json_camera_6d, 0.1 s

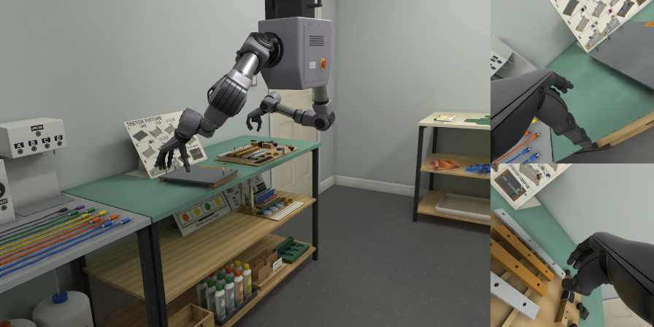R 52 -197 2254, 2 84 55, -86 -27 44, 29, tips 15 25 125, 22 69 125, 5 69 125, -11 40 67, -27 38 59. L -267 16 1565, 4 97 26, 81 12 -57, 96, tips 15 12 123, 26 -105 124, 5 -106 125, -16 -106 122, -40 -102 103. Base. Camera 541, -4 -97 -26
{"right": {"position": [0.052, -0.197, 2.254], "rotation": [-0.517, 0.478, -0.710, -0.856, -0.269, 0.442], "gripper": 0.029, "thumb": [0.015, 0.025, 0.125], "index": [0.022, 0.069, 0.125], "middle": [0.005, 0.069, 0.125], "ring": [-0.011, 0.040, 0.067], "little": [-0.027, 0.038, 0.059]}, "left": {"position": [-0.267, 0.016, 1.565], "rotation": [0.583, -0.233, 0.779, 0.812, 0.117, -0.572], "gripper": 0.096, "thumb": [0.015, 0.012, 0.123], "index": [0.026, -0.105, 0.124], "middle": [0.005, -0.106, 0.125], "ring": [-0.016, -0.106, 0.122], "little": [-0.040, -0.102, 0.103]}, "base": [0.000, 0.000, 0.000]}

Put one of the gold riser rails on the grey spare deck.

{"right": {"position": [0.038, -0.187, 2.237], "rotation": [-0.557, 0.364, -0.747, -0.830, -0.208, 0.517], "gripper": 0.029, "thumb": [0.015, 0.025, 0.125], "index": [0.023, 0.068, 0.125], "middle": [0.005, 0.069, 0.125], "ring": [-0.011, 0.041, 0.066], "little": [-0.027, 0.038, 0.059]}, "left": {"position": [-0.267, 0.016, 1.565], "rotation": [0.583, -0.234, 0.778, 0.811, 0.117, -0.573], "gripper": 0.096, "thumb": [0.015, 0.012, 0.123], "index": [0.026, -0.105, 0.124], "middle": [0.005, -0.106, 0.125], "ring": [-0.016, -0.106, 0.122], "little": [-0.040, -0.102, 0.103]}, "base": [0.000, 0.000, 0.000]}
